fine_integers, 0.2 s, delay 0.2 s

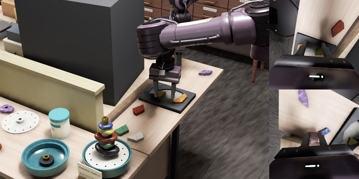R 494 -186 58, 0 0 -100, -41 91 0, 29. L 443 47 58, 0 0 -100, 97 24 0, 53. Base. Camera -179 1319 1007, 43 -72 -55, -86 -50 -1
49360,-18599,5830,6619,-30657,26,2932,44254,4738,5773,19396,24646,0,5345,0,0,0

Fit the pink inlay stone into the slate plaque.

50715,-9797,5839,15544,-27303,15,2550,49835,11688,5577,14121,28022,-26,5345,9,0,-1
